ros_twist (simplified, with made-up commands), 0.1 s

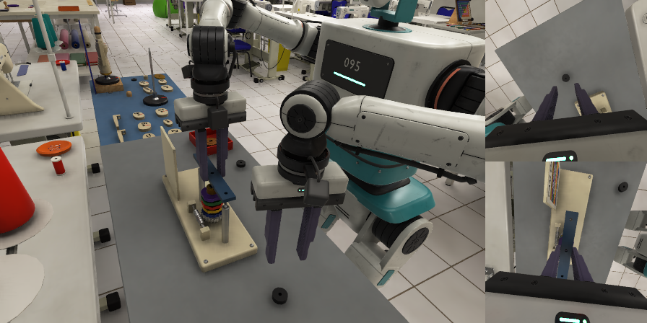R 483 0 162, 0 1 -100, -100 1 0, 27. L 440 229 130, 0 0 -100, 96 -29 0, 44. Base. Camera 673 502 532, -39 -75 -54, -90 44 4

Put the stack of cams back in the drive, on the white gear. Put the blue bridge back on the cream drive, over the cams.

right_twist: {linear: {x: 0.000, y: 0.000, z: 0.000}, angular: {x: -0.02, y: -0.02, z: 0.00}}
right_gripper: {position: 0.017}
left_twist: {linear: {x: -0.001, y: 0.008, z: -0.149}, angular: {x: 0.00, y: 0.00, z: 1.43}}
left_gripper: {position: 0.044}
cmd_vel: {linear: {x: 0.000, y: 0.000}, angular: {z: 0.00}}
